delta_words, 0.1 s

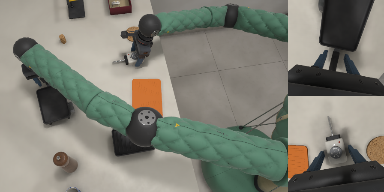R 1 990 630, -26 96 -7, -24 0 97, 76. L -371 966 485, 3 100 -7, -94 1 -35, 53. Camera 1017, 4 92 40, 100 -4 0

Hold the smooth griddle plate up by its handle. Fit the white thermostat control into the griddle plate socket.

R left 1 down 6 L left 1 down 26 tipaway 0
